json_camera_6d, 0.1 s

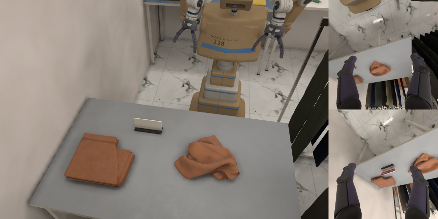R 114 -358 1428, -18 81 56, 72 50 -48, 126, tips 0 -74 146, 0 74 147. L 545 -305 1358, -9 82 57, 87 34 -35, 126, tips 0 75 146, 0 -74 147. Base. Camera 1177, -4 -67 -74
{"right": {"position": [0.114, -0.358, 1.428], "rotation": [0.671, -0.316, 0.671, 0.719, 0.499, -0.484], "gripper": 0.126, "thumb": [0.000, -0.074, 0.146], "index": [0.000, 0.074, 0.147]}, "left": {"position": [0.545, -0.305, 1.358], "rotation": [0.478, -0.465, 0.745, 0.874, 0.339, -0.349], "gripper": 0.126, "thumb": [0.000, 0.075, 0.146], "index": [0.000, -0.074, 0.147]}, "base": [0.000, 0.000, 0.000]}

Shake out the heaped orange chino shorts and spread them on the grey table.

{"right": {"position": [0.112, -0.357, 1.429], "rotation": [0.672, -0.318, 0.669, 0.719, 0.498, -0.485], "gripper": 0.126, "thumb": [0.000, -0.074, 0.146], "index": [0.000, 0.074, 0.147]}, "left": {"position": [0.544, -0.304, 1.358], "rotation": [0.478, -0.467, 0.744, 0.874, 0.337, -0.350], "gripper": 0.126, "thumb": [0.000, 0.075, 0.146], "index": [0.000, -0.074, 0.147]}, "base": [0.028, -0.033, 0.037]}
